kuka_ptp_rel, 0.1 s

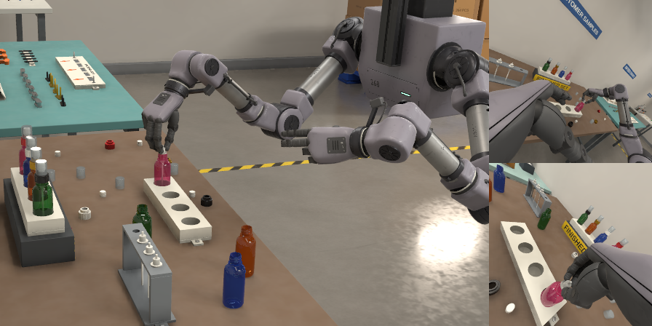R joints 48 -8 82 5 -93 -14, 676 -172 131, 3 2 -100, 94 34 3, 9, tips 15 33 124, 22 60 125, 5 55 124, -12 43 56, -28 40 51. L joints 25 42 115 100 -71 45, 501 203 250, -26 -90 -34, -96 27 0, 96, tips 15 12 123, 26 -105 124, 5 -106 125, -11 -40 66, -27 -38 60. Torso joints 388. Base. Camera 1513 1493 787, -51 -79 -35, -85 53 5

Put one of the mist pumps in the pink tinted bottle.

R: PTP_REL {A1 0.06, A2 0.00, A3 -0.04, A4 0.00, A5 -0.02, A6 0.01}
R: GRIP(23.2)
R: SET_thumb({thumb_x -0.1, thumb_y 1.3, thumb_z 0.0})
R: SET_middle({middle_x 0.0, middle_y 1.7, middle_z -0.1})
R: SET_ring({ring_x 0.0, ring_y -1.0, ring_z 3.0})
R: SET_little({little_x 1.0, little_y -1.0, little_z 3.0})
